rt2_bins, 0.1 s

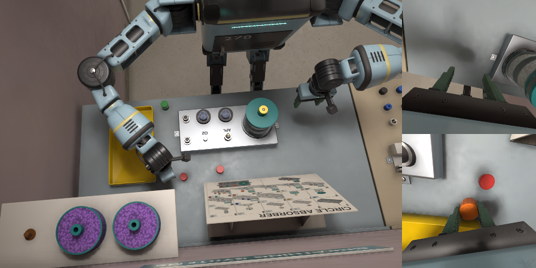R 510 -343 33, 0 0 -100, 94 35 0, 39. L 328 180 131, 0 0 -100, 4 -100 0, 65. Base. Camera 736 -205 1133, -31 0 -95, 7 100 -2

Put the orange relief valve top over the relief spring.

0 123 138 136 128 128 139 180 128 128 128 128 128 128 103 128 128 128
